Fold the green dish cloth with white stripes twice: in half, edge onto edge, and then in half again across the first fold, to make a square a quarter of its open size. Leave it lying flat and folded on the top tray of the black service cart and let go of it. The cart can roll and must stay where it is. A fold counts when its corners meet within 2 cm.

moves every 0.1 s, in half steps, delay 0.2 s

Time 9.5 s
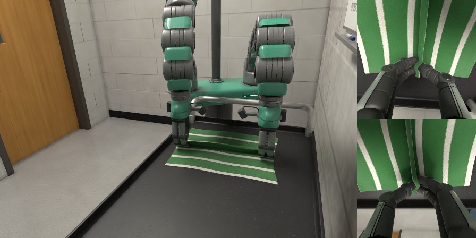C523 R500596430500600499465499406000t500492646i512507647m488505647e505488481 L559596407500600500535500594000t500509646i512495647m488493647e575520468

Rt500523487i500481490m500482491 L502512502t500489496i500508497m500507497
Rm500483491 Lt500481490i500516493m500512493
Lt500474486i500520490m500517490
Lt500475486
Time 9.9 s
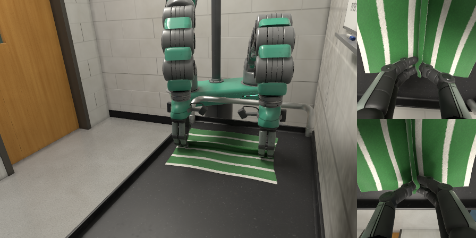C523 R500596430500600500465500406000t500493645i512506647m488505646e505488481 L560596407500600499535500594000t500509646i512495647m488496647e575520468

hold
hold
hold
R498502500 L500506500
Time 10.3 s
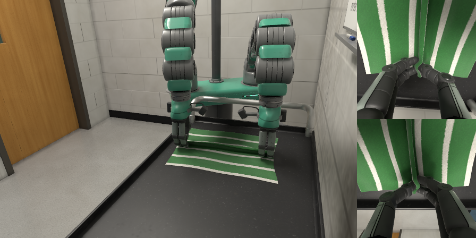C523 R500596430500600500465500406000t500494645i512506647m488505646e505488481 L560596407500600500535500594000t500508646i512496646m488496646e576520468

R498480500 L500484500498500500500
R500454500 L502456498492500502500
R499432496 L501432494483500505500
R497422493498502502500 L498422488475502507500
R495416485494506503500 L494416479473506507500
